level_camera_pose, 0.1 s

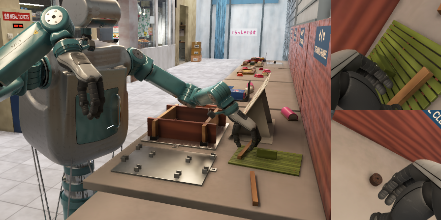R -174 185 716, 0 100 0, 66 0 -75, 25, tips 15 27 124, 21 67 125, 4 67 125. L 300 423 1131, 8 98 16, -89 0 46, 29, tips 15 -25 124, 21 -69 126, 4 -69 125. Base. Camera 456, 0 25 97, 100 0 0
R457546429500600500566500425025t500500500i500500500m500500500 L575606533508598516411500546029t500500500i500500500m500500500 B500500500

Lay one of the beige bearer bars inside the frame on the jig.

R456546429500600500566500425025 L578605538502600504413500549029
